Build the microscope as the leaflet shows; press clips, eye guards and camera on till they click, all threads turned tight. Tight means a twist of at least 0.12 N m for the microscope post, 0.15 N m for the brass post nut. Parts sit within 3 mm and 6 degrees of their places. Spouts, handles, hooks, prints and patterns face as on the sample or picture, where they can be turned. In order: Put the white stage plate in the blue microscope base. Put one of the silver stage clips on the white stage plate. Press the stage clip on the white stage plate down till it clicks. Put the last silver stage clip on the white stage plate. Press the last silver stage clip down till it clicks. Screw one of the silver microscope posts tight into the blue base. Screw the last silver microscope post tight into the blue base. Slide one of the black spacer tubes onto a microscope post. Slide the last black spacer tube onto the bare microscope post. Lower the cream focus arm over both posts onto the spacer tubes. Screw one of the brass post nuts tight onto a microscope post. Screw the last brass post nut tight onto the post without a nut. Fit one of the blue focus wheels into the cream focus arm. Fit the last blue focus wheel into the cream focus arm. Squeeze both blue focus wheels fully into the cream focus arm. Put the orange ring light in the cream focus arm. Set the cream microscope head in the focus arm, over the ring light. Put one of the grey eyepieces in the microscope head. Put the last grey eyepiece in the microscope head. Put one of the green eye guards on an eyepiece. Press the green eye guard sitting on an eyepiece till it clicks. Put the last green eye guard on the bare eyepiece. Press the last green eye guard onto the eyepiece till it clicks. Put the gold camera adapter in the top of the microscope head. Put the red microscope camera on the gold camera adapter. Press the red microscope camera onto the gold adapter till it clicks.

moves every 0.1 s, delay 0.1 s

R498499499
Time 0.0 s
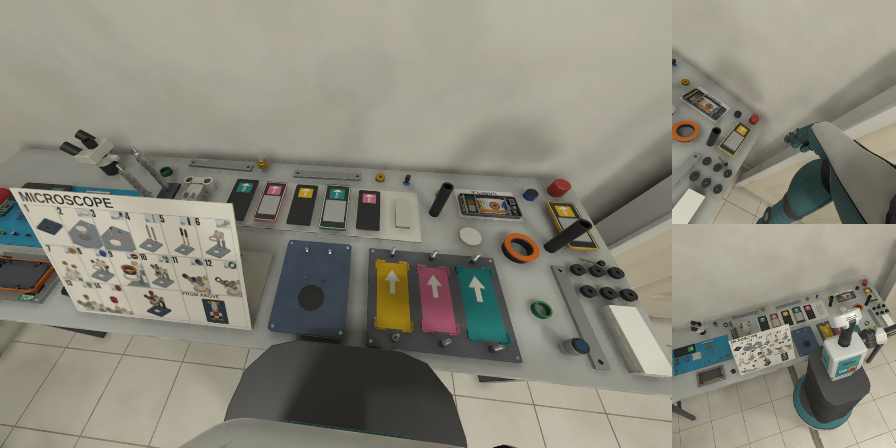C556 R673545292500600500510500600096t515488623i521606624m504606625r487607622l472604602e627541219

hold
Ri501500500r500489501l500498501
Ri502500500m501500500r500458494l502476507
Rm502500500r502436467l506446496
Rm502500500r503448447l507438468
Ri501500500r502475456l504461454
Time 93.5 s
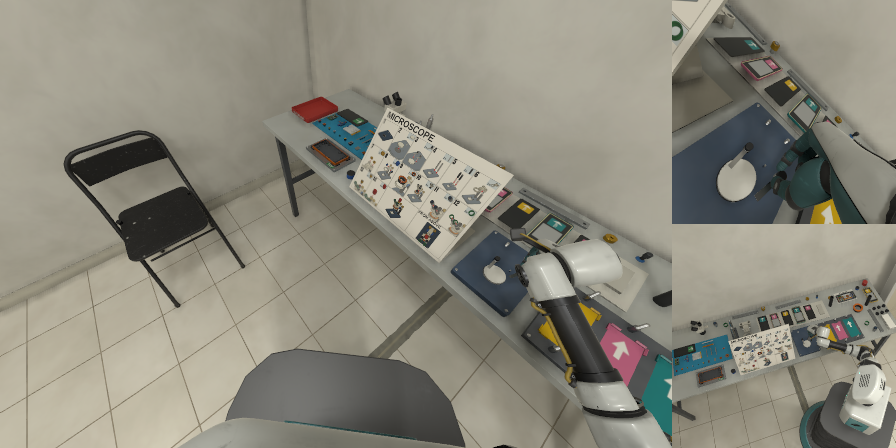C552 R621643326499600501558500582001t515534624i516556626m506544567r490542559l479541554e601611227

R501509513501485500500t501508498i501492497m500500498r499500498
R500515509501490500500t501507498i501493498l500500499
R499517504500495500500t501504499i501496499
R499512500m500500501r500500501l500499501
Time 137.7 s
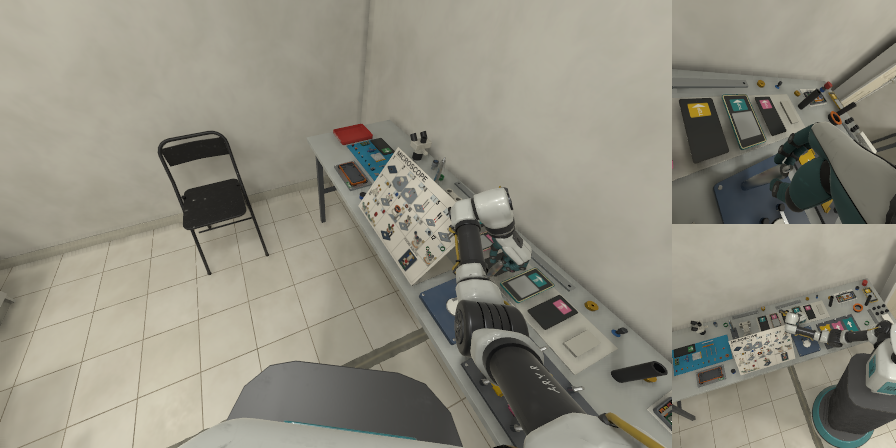C549 R620654344500600500594500465019t516531624i524564625m506565625r490543556l478542551e566617276

R499498498500441499500l501497503
R499498499500441500500t499499500r500498507l500498505
R499498498500441500500l500499503
R500498499500442500500r500500504l500500502
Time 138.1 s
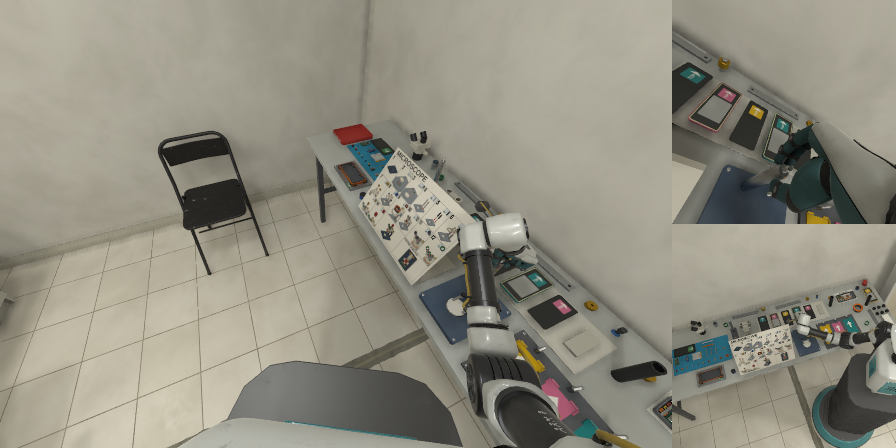C549 R620654344500600500592500540019t515530624i524564625m506564625r490541561l478539555e574624257

R500498499500441500500t500499500r500500502l501500502
R500498499500442501500r500500502
R499498499500443501500
R500498499501445501500r500500502l500500502
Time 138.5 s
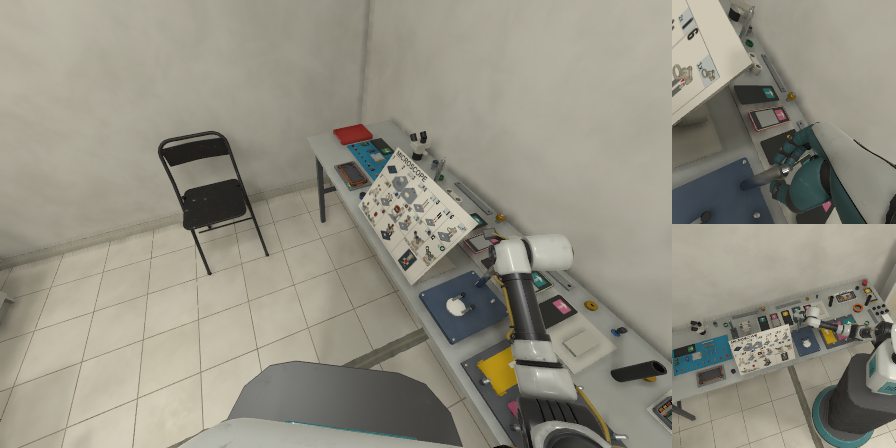C549 R620654344501600499546500589020t515529624i524564625m506564625r490541564l479539557e587621247

R500498500501448501500r500499501
R501497500500450501500
R500497500500451501500m500500501l500500501
R500497500500451501500
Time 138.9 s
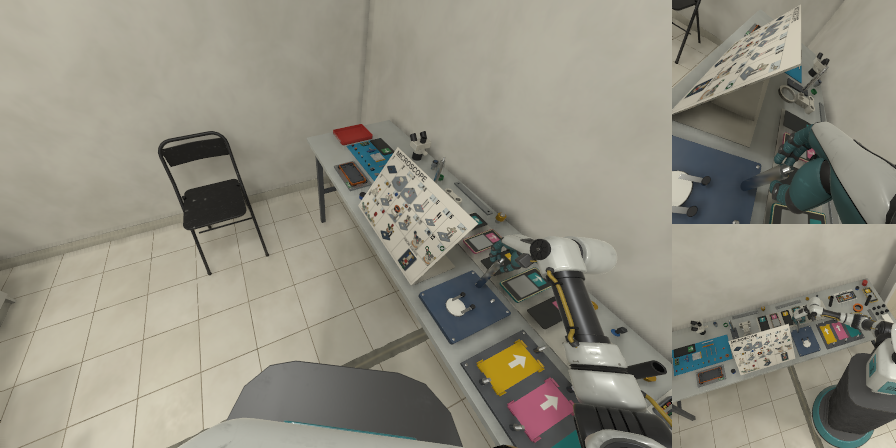C549 R620654344501600500470501596020t515529624i524564625m506564625r490540566l479539559e601610249

R500498500500452500500
R500498501500452500500
R500498501500455500500m500500499
R499497500500462500500
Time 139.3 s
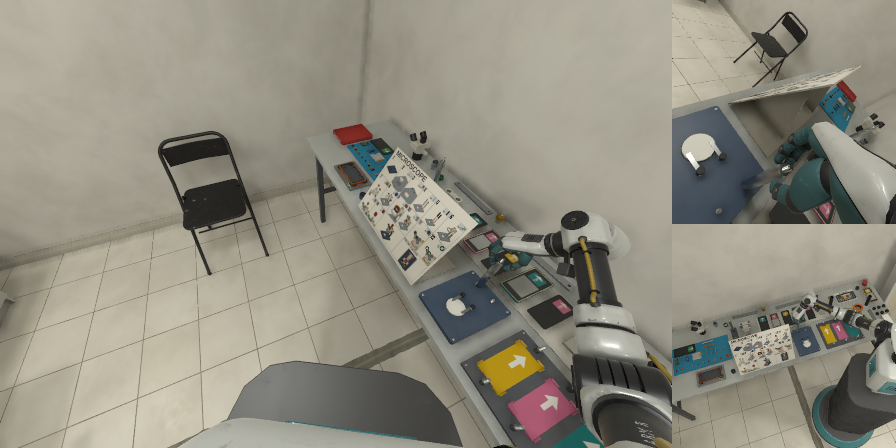C549 R620654344500600500420500560020t515529624i524564625m506564626r490540566l478539559e598602268

R498498499500469500500
R498498498500476500500
R498497498500485500500
hold
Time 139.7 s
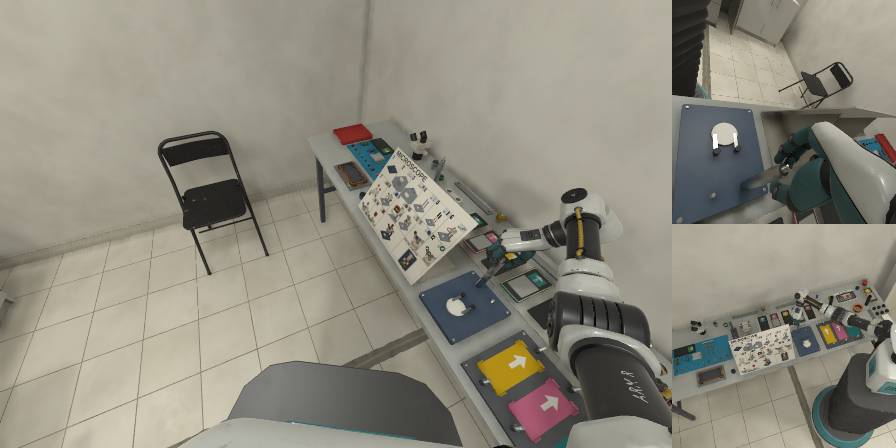C549 R620654344499600500404499527020t515529624i524564625m506564625r490540566l478539559e595593281

hold
R498498498500500499500
R498498498
hold
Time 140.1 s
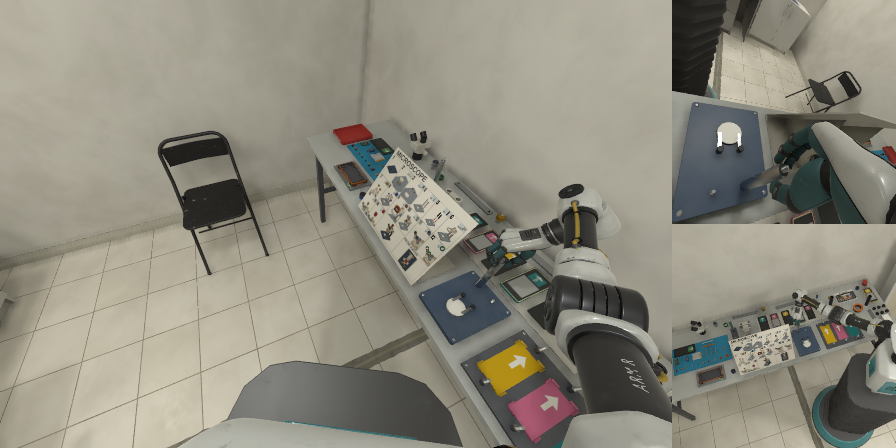C549 R620654344500600500402500522020t515529624i524564625m506564625r490540566l478539559e594591284

hold
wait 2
R498497497
hold
hold
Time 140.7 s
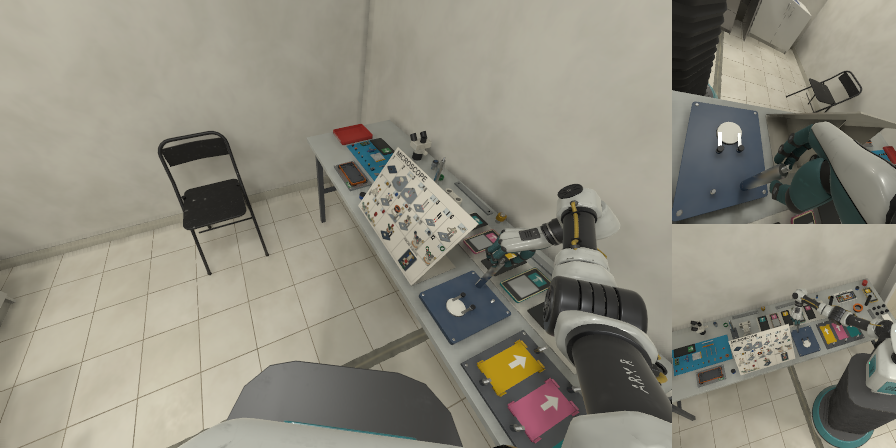C549 R620654344500600500402500522020t515529624i524564625m506564625r490540566l478539559e594592283

hold
R498498498500504500500t500502500i500498500m500498500
R499498498500510500500t500504500i500495500m500496500
R499498497500520500500
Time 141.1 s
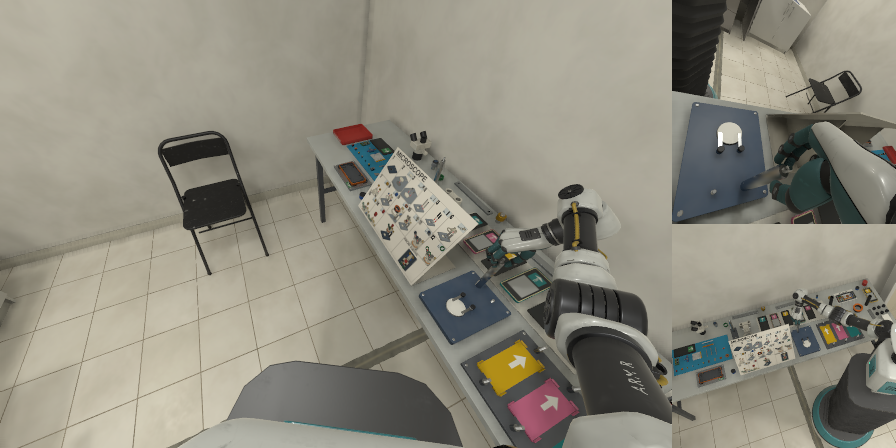C549 R620653344500600500403500523020t515529624i524564625m506564625r490540566l478539559e594592282

R499498497500529500500t500504500i500495500m500495500
R499498497500535500500t500501500i499498500m500499500
R499498498500540500500t501506498i499496498m500496498r500500499l501500499
R499499498500546500500t502511496i498494497m499493496r500500497l501500497
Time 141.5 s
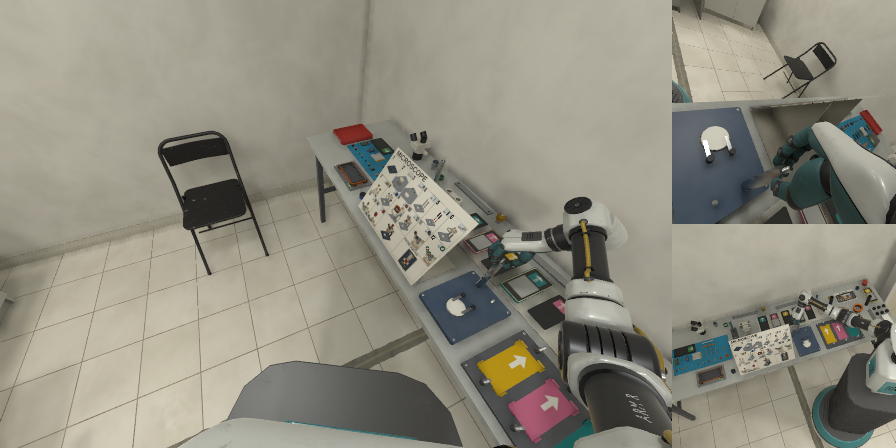C549 R620653344500600500416500553014t515532624i524561626m506563626r490540566l478539559e599602268

R498499498501550500500t502514495i498492497m499491496
R498498498501550500500r500500497
R498498499501550500500r500500497l501500497
R498498499500550500500t501511497
